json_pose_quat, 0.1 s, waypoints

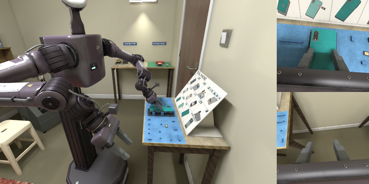R 434 -377 167, 64 9 -76, 14 -99 0, 50. L 512 123 52, 66 11 -74, 17 -99 0, 46. Base. Camera 559 -687 535, -23 88 -42, 97 24 -2
{"right": {"position": [0.434, -0.377, 0.167], "rotation": [0.026, -0.937, -0.066, -0.343], "gripper": 0.050}, "left": {"position": [0.512, 0.123, 0.052], "rotation": [0.030, -0.930, -0.080, -0.357], "gripper": 0.046}, "base": [0.000, 0.000, 0.000]}

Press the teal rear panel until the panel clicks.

{"right": {"position": [0.436, -0.376, 0.167], "rotation": [0.025, -0.937, -0.068, -0.342]}, "left": {"position": [0.509, 0.122, 0.036], "rotation": [0.029, -0.934, -0.078, -0.346]}}
